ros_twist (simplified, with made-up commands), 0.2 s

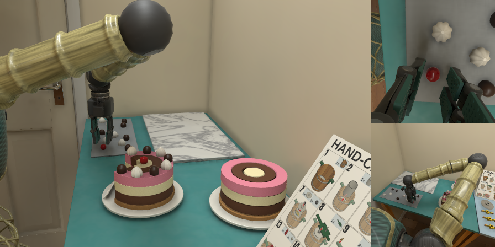R 493 -88 41, -1 0 -100, 82 -57 -1, 33. Camera 105 -1199 481, 53 79 -32, 83 -55 2

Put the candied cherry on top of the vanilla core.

twist: {linear: {x: -0.004, y: 0.004, z: -0.071}, angular: {x: 0.00, y: 0.00, z: 0.00}}
gripper: {position: 0.033}
